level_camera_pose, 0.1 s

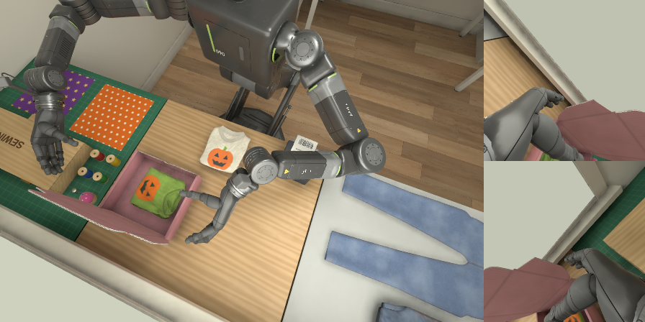R -506 553 232, 65 23 -72, -74 41 -54, 96, tips 16 -12 123, 21 106 124, 4 106 126, -13 107 122, -28 104 102. L -141 552 70, -97 22 -4, -13 -41 90, 96, tips 15 12 123, 21 -106 124, 4 -106 125, -12 -107 122, -28 -104 102. Base. Camera 779, -1 93 37, 100 1 0
R374638308565523428426541446096t500500500i500500500m500500500r500500500l500500500 L465638268403522496487459590096t500500500i500500500m500500500r500500500l500500500 B500500500

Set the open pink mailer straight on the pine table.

R373638307564525428425538446096t499503501i500497501r500497500l500498501 L464638266403525495486461591096t500497501i500503501m500503500r500503500l500502501
